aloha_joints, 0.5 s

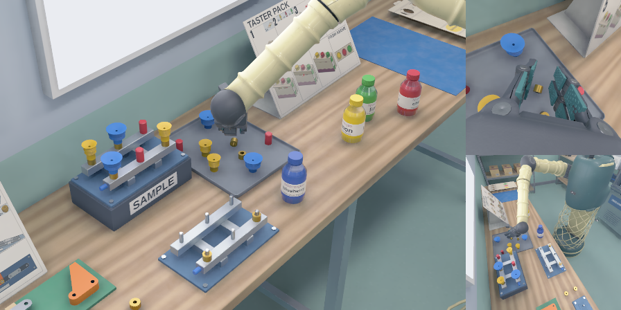R joints 109 1 38 74 93 81 136, 901 -82 873, 23 -67 -70, -94 -33 1, 35. Torso joints 623. Camera 267 1372 1996, 32 -72 -61, -92 -40 0
[1.905, 0.013, 0.670, 1.295, 1.617, 1.414, 2.375, 0.31, 0.623]

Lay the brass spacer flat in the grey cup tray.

[1.864, 0.007, 0.655, 1.285, 1.587, 1.381, 2.387, 0.31, 0.623]
